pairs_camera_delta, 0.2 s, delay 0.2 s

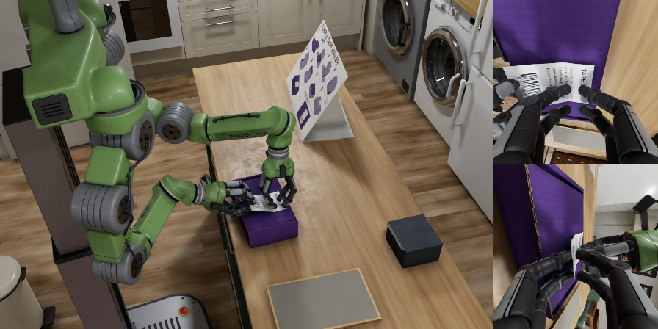R 8 107 1613, 89 13 44, 37 -77 -52, 3, tips 18 -11 143, 18 8 143, -18 9 143, -18 -10 144. L 92 110 1621, 1 91 42, 96 -12 24, 10, tips 18 11 145, 18 -15 146, -18 -15 146, -18 15 146. Base. Camera 2112, -5 -75 -66

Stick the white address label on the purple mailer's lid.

R: position x=-27 y=+5 z=-6 rotation rx=+0.1 ry=+0.0 rz=+0.0 grip=+30 thumb thumb_x=+1 thumb_y=-18 thumb_z=+3 index index_x=+0 index_y=+14 index_z=+3 middle middle_x=+0 middle_y=+13 middle_z=+3 ring ring_x=+0 ring_y=-18 ring_z=+2 | L: position x=-3 y=+9 z=+7 rotation rx=-0.6 ry=-0.7 rz=+0.8 grip=+21 thumb thumb_x=+1 thumb_y=+22 thumb_z=+6 index index_x=+0 index_y=+0 index_z=+0 middle middle_x=+0 middle_y=+0 middle_z=+0 ring ring_x=+0 ring_y=+0 ring_z=+0 | base forward=+0 left=+0 turn_left=+0.0
